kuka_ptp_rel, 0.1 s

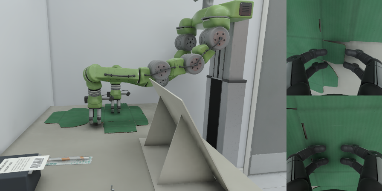R joints -15 15 34 57 130 134 56, 564 -65 -3, 2 0 -100, 0 100 0, 32, tips 18 -25 127, 18 22 127, -18 22 128, -18 -22 128. L joints 4 43 25 25 157 116 49, 670 169 28, 0 -27 -96, -1 96 -27, 39, tips 18 32 131, 18 -24 129, -18 -24 129, -18 31 131. Torso joints 635. Base. Camera 605 1213 364, -16 -97 -20, -99 16 1

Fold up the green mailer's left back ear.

R: GRIP(38.2)
L: PTP_REL {A1 -0.34, A2 -0.24, A3 0.89, A4 0.17, A5 -0.56, A6 1.04, A7 -0.02}
L: GRIP(36.2)
L: SET_index({index_x 0.0, index_y -0.9, index_z 0.0})
L: SET_middle({middle_x 0.0, middle_y -0.9, middle_z 0.0})
